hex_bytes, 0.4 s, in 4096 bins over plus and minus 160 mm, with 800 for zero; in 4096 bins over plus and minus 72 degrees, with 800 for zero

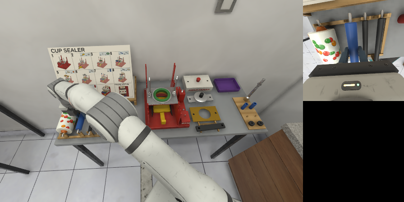R -373 649 380, -1 100 0, 100 1 3, 29. Base. Head 36 53. Camera 735, 0 80 60, 100 0 0

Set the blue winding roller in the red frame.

7DDB626448048089A9D8E800800800800800
